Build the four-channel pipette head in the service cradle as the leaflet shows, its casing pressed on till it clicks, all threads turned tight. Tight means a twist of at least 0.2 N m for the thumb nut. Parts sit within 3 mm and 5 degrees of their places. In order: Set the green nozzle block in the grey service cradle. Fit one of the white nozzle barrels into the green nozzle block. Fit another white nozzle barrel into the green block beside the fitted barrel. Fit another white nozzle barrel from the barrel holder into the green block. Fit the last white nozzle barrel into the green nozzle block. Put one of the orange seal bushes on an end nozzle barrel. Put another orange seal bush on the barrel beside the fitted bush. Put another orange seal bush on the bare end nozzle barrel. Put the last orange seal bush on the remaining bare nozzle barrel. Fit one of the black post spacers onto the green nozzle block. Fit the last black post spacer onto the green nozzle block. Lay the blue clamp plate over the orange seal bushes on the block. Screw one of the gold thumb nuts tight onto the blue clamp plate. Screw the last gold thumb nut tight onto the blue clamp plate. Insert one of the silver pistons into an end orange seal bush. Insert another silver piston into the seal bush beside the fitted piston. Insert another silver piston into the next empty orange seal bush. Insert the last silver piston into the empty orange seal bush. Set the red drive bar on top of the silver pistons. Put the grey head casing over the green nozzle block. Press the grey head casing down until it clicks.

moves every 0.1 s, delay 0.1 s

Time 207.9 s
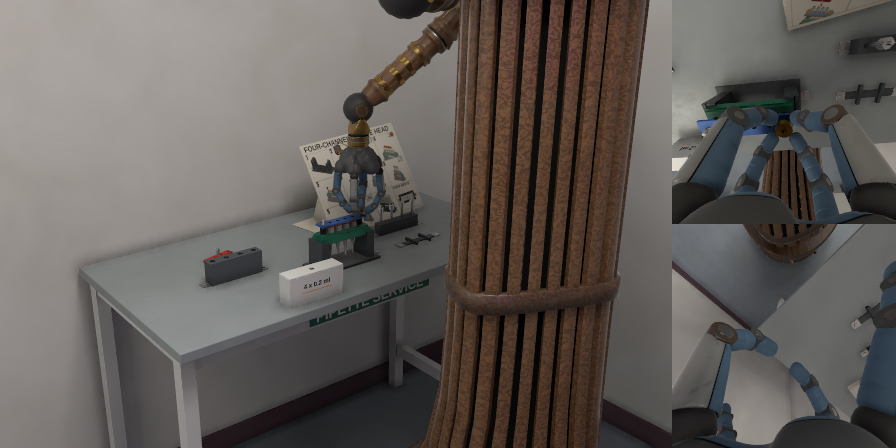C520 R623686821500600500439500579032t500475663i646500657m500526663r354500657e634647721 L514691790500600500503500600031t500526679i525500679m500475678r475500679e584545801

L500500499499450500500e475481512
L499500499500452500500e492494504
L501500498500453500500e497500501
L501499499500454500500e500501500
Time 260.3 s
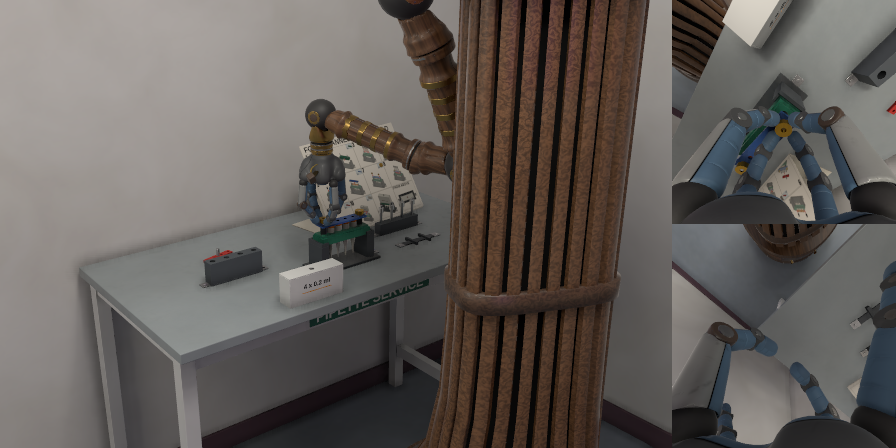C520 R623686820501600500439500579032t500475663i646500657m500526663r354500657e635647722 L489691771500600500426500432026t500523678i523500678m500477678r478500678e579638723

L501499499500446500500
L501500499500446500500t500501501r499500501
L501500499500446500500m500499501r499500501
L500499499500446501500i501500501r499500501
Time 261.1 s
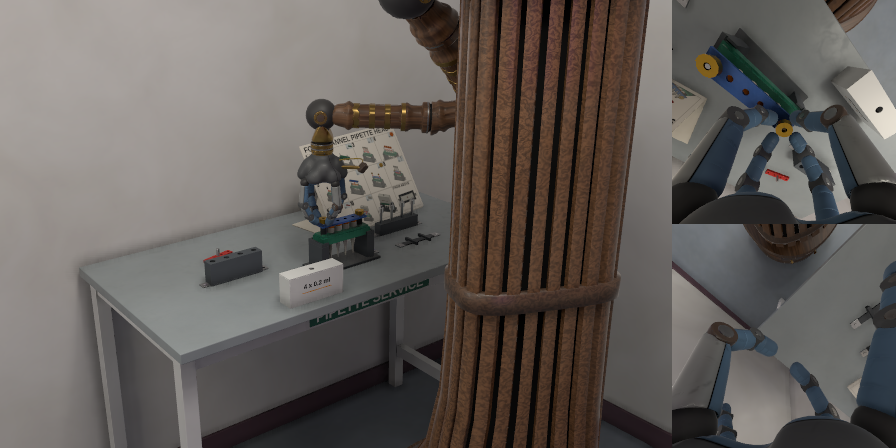C520 R623686821501600500439500579032t500475663i646500657m500526663r354500657e634647721 L489691771500600500571500430031t500525679i526500679m500475679r475500679e592612761

L500499499500456500500
L500500499500452500500
L500500499500448501500
L501499499499446500500
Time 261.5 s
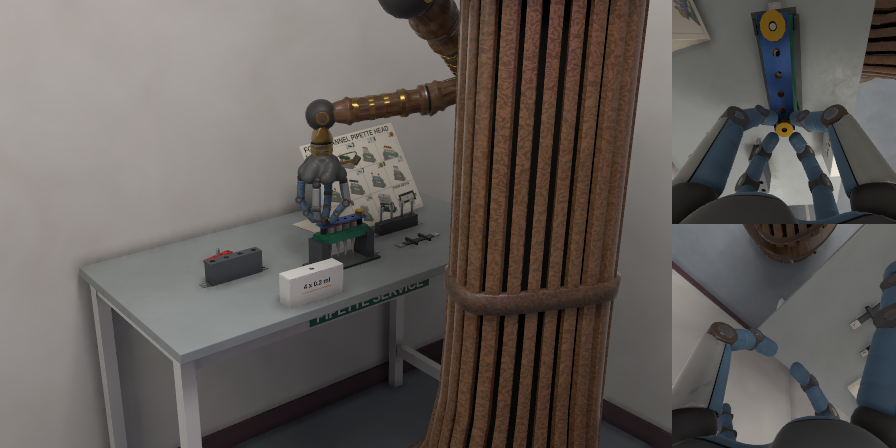C520 R623686820501600500439500579032t500475663i646500657m500526663r354500657e634647721 L489691771500600501600500495031t500526679i526500679m500475679r475500679e589597778

L501499499499445500500
L500499499500446500500
L500499499500446500500
L500499499500446500500
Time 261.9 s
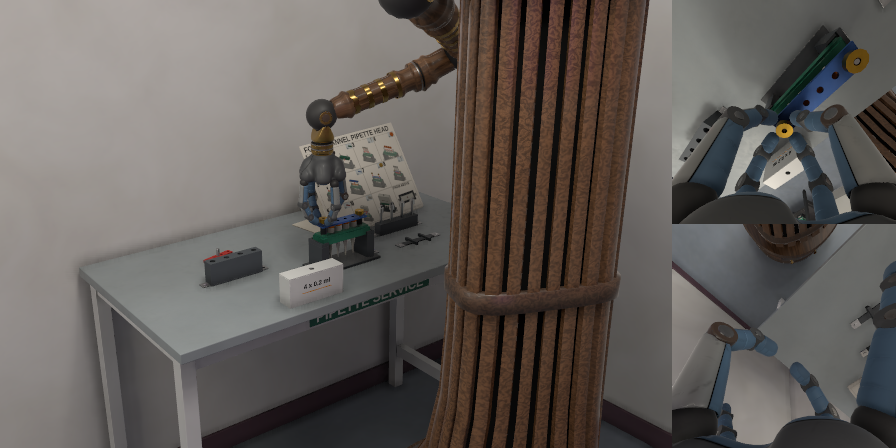C520 R623686820500600500439500579032t500475663i646500657m500526663r354500657e634647721 L489691771500600501571500570031t500526679i526500679m500475679r475500679e580578795

L500499499500446500500
L500499499499446500500
L500499499499446500500m500499500
L500499500500446500500
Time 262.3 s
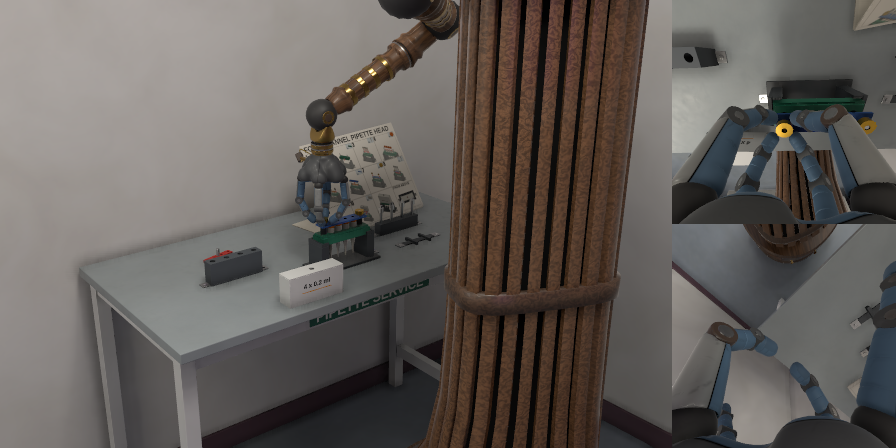C520 R623686820501600500439500579032t500475663i646500657m500526663r354500657e634647721 L489691771500600500497500600031t500526679i526500679m500475679r475500679e565560806

L500500499500446500500
L500500499500446500500
L501500499500447500500e458470508
L501499499500450500500e478482504
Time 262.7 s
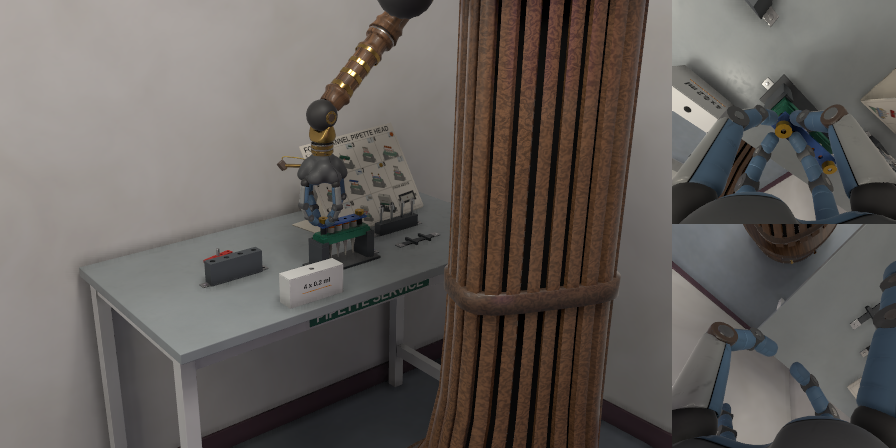C520 R623686820501600500439500579032t500475663i646500657m500526663r354500657e634647721 L489691771499600501425499566032t500526679i526500679m500474679r475500679e547545812

L501499499500457500500e494494501
L501499499500475499500e499498501
hold
L501500499500499500500
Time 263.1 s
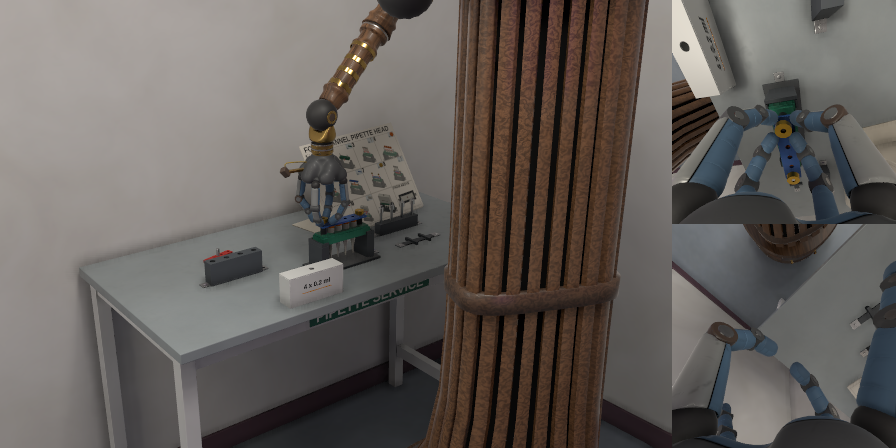C520 R623686820501600500439500579032t500475663i646500657m500526663r354500657e634648721 L489691771500600500405500530032t500526679i526500679m500474679r475500679e545544812

hold
hold
L500499499
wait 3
L501499499500501500500t500497500i496500500m500504500r503500500e504503499
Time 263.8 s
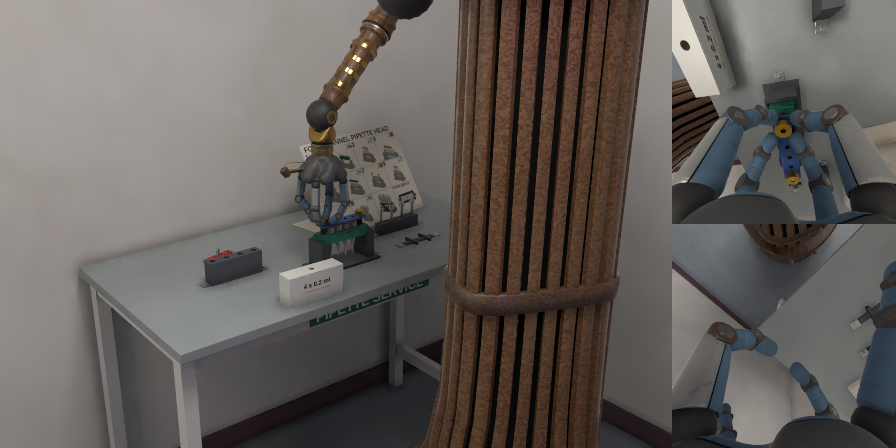C520 R623686820501600500439500579032t500475663i646500657m500526663r354500657e634648721 L489691771500600500405499530032t500526679i526500679m500474679r475500679e545544812

Lt500495500i494500500m500506500r505500500e511505499
L501499499500503500500r505500500
L500500498500506500500t500495500m500506499r505500500
L500500499500514500500t500499500m501502499r501500500
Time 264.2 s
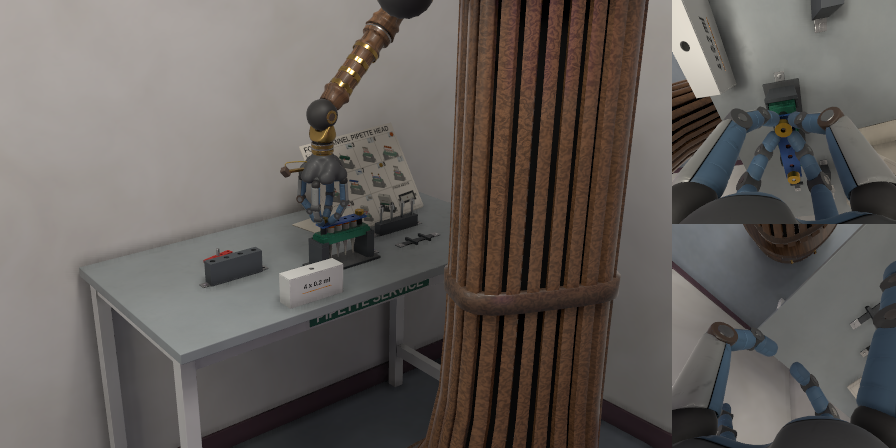C520 R623686820501600500439500579032t500475663i646500657m500526663r354500657e634647721 L489691771500600500406500533024t500521679i522500680m499478680r479500679e549546811

L500500499500525500500t500497498i492500496m501507496r507500496
L500500499500538500500t500493496i487501493m501513493r512500493
L500499499500549501500t500491495i484501491m501516492r515500492
L500499499501553501500r514499492
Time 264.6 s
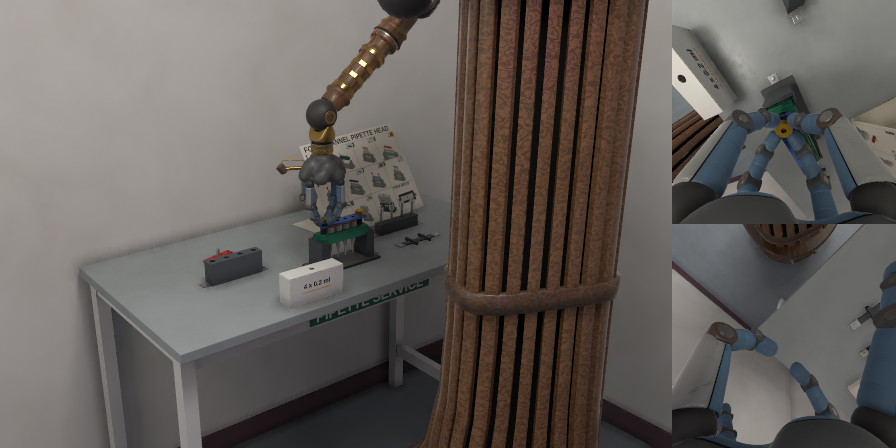C520 R623686820501600500439500579032t500475663i646500657m500526663r354500657e634647721 L489691771500600500430500571020t500519678i520499679m499480679r480501678e562557807

L500499499501554500500r514498492
L500499499500554500500
L499499499500554500500
L500499499501554500500i486502493
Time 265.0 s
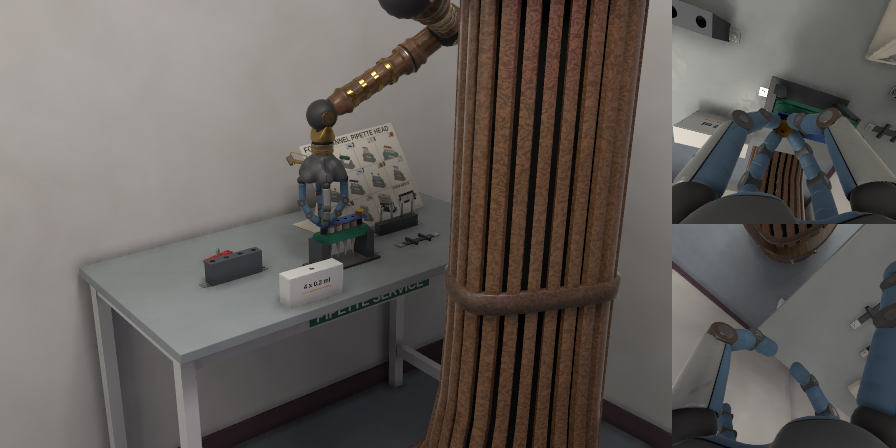C520 R623686820501600500439500579032t500475663i646500657m500526663r354500657e634647721 L489691771500600499505501600019t500519678i519499679m499481679r481501678e579575797

L500499499501554500500
L500499499501554500500
L500499499500555500500
L499499499500555500500e516545457
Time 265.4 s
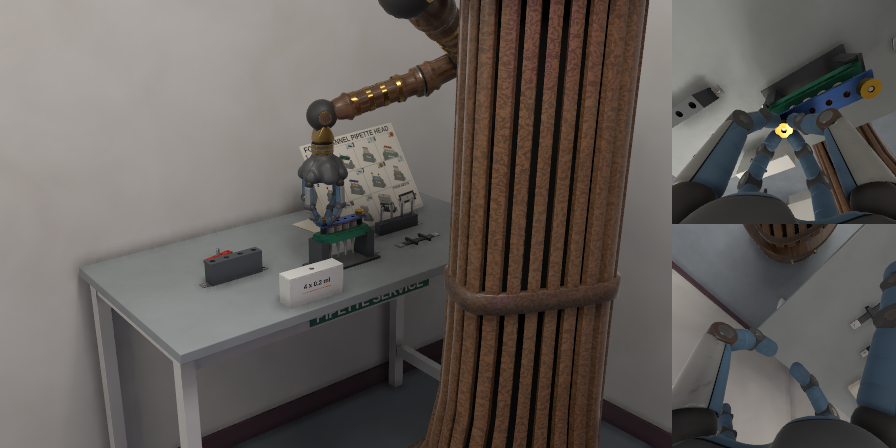C520 R623686820501600500439500579032t500475663i646500657m500526663r354500657e634647721 L489691771500600500576500564019t500519678i519499679m499481679r481501678e589594781

L500499498501554500500
L500499499501554500500m502513492r514497492
L500498499500554500500
L499498499500554500500
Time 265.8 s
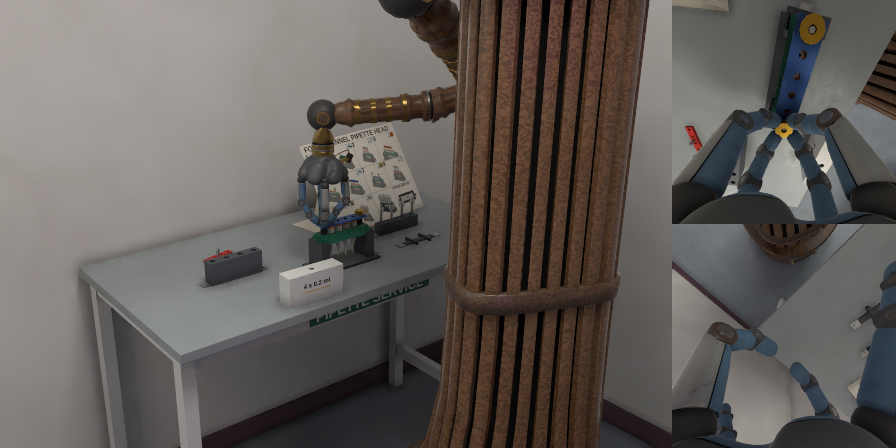C520 R623686820501600500439500579032t500475663i646500657m500526663r354500657e634647721 L489691771499600500599501487019t500519678i519500679m499481678r481501678e593612760

L499499498500554499500
L499499498500554499500
L499499499500554500500e484535451
L500499499500554500500
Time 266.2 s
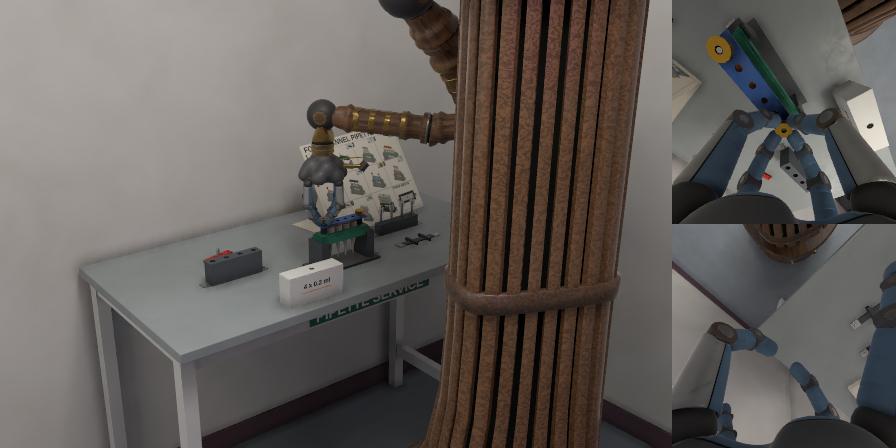C520 R623686820501600500439500579032t500475663i646500657m500526663r354500657e634647721 L489691771499600500558500419019t500519678i519500679m500481678r481501678e588628739

L500499498500554499500
L500499498500554499500
L500499499501554499500e475521460
L500498499501554500500
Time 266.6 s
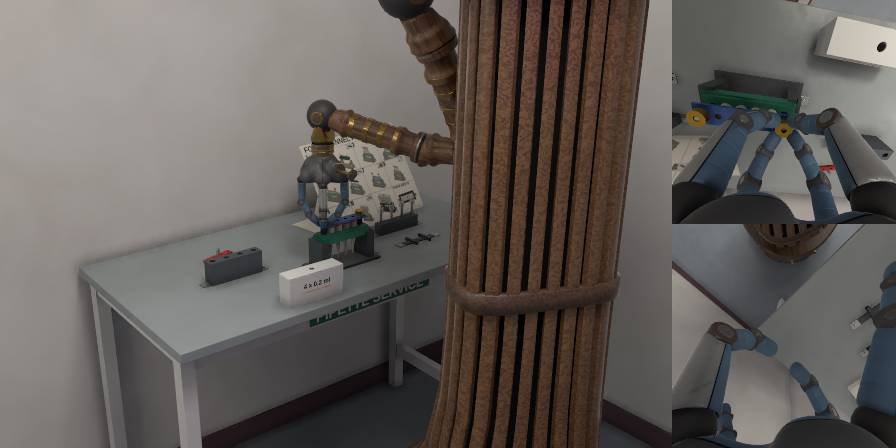C520 R623686820501600500439500579032t500475663i646500657m500526663r354500657e635647722 L489691771499600500480500402019t500519678i519500679m500481678r481500678e579638721

L500498499500554500500
L500498498500554500500
L499498499500554500500i486502492m501513493r513497492e477510476
L500498499500551500500
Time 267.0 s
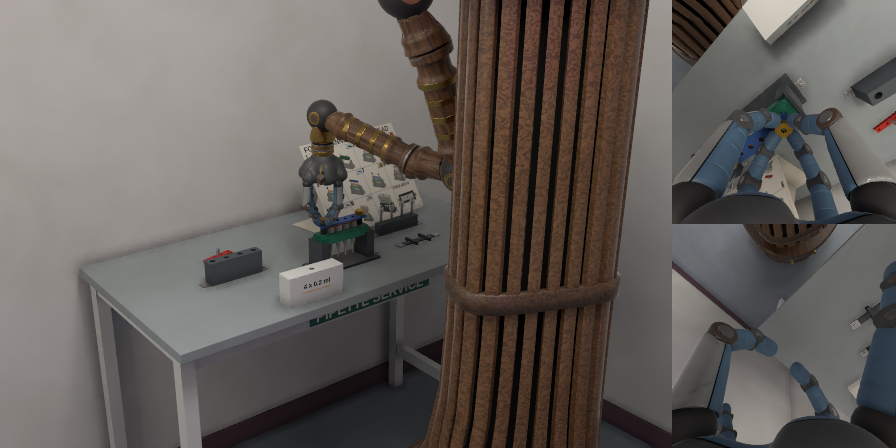C520 R623686820501600500439500579032t500475663i646500657m500526663r354500657e635647722 L489691771499600500414500448019t500519678i520500679m500481678r481500678e570643709

L500498499500548500500
L500498499500533500500
L500498499500513500500
L500498499500502500500
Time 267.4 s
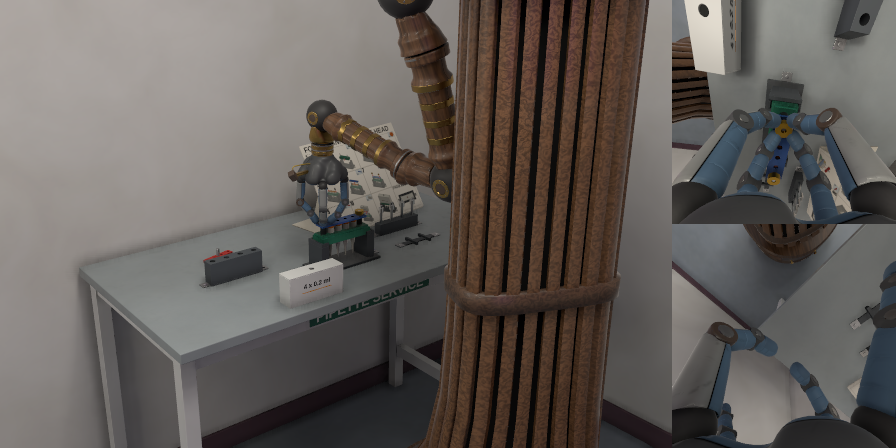C520 R623686820501600500439500579032t500475663i646500657m500526663r354500657e635647722 L489691771500600500400500504019t500519678i519500679m500481678r481500678e566645705

hold
Li487502493m501512494r512498494
L500497498500499500500t500497498i494501497m500505497r505499497e503499505
L500496498500497500500t500501500i501500500m500499500r499500500e505498508
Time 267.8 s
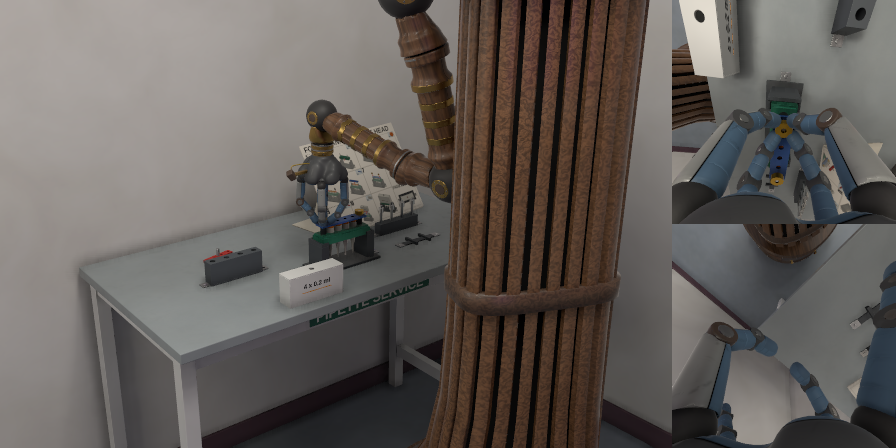C520 R623686820501600500439500579032t500475663i646500657m500526663r354500657e635647722 L489691771500600500400500504020t500519678i520500679m499480678r480500678e566645705

L500496499500488500500e511496514
L501497499501478500500t500502500i502500500m500499500r499500500e519492523
L501498499501466500500t500502500i502500500m500499499r499500499e523489529
L500499499500454500500t500503500i503500500m500498499r498501499
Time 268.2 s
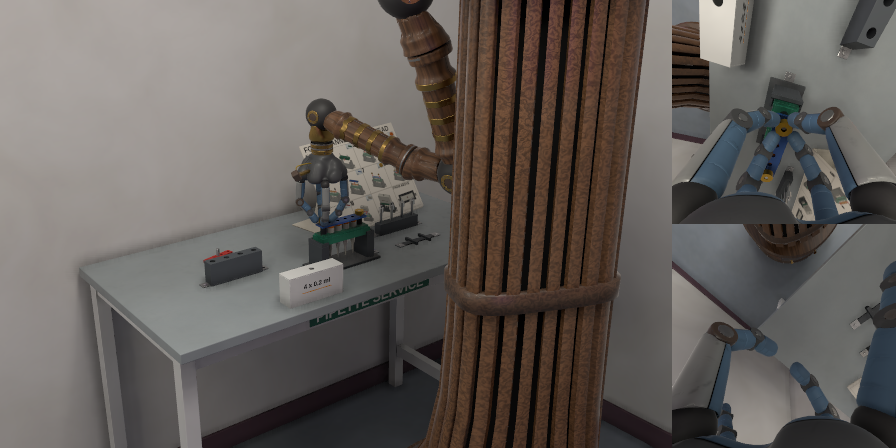C520 R623686820501600500439500579032t500475663i646500657m500526663r354500657e634647721 L489690771500600501404500472025t500522678i522500679m500477679r478499678e574641714

L500499500500447500500
L501500500500446501500t500501500
L501500499500446501500t500501501i502500500m500499501r499500501
L501499499500446500500m500499501r499500501
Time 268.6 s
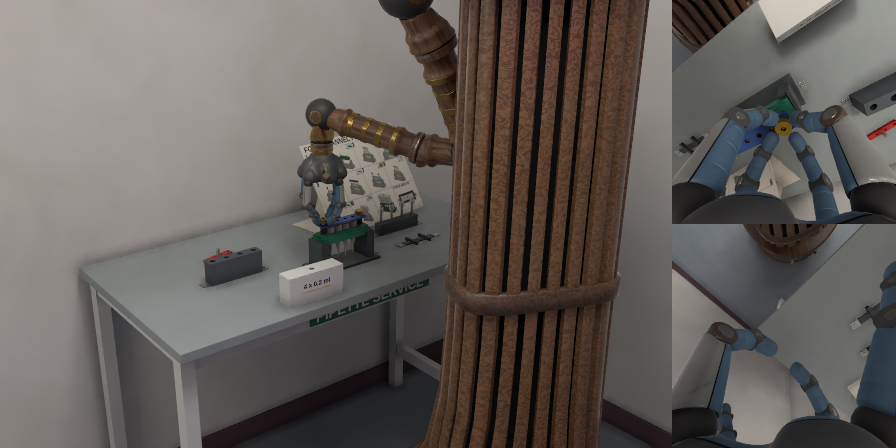C520 R623686820501600500439500579032t500475663i646500657m500526663r354500657e634647721 L489691771500600501454500411028t500524678i524500679m500476678r476500678e584633731

L501499499500446500500r498500501
L500499499500446500500t500501500m500499500e515470546
L500499500499446500500
L500500499499446500500
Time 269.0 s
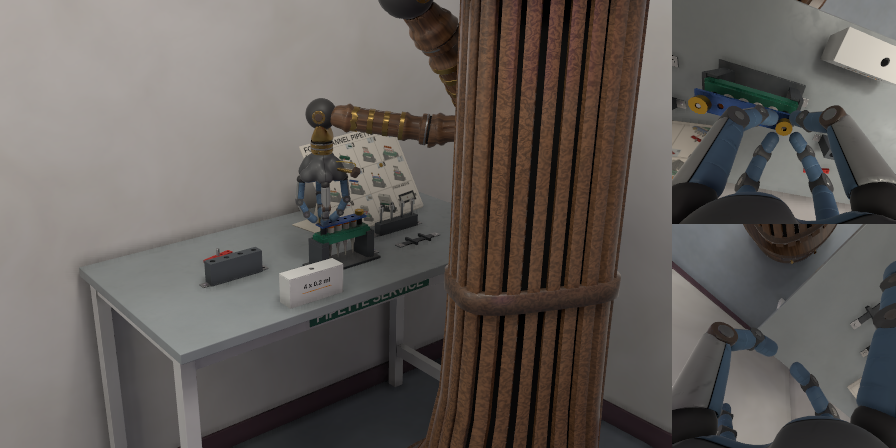C520 R623686820501600500439500579032t500475663i646500657m500526663r354500657e634647721 L489690771500600500534500406031t500525679i525500679m500475679r475500679e591620752

L500500499500449501500e505471536
L501499499500455501500
L501499499500457500500
L501499499500453500500
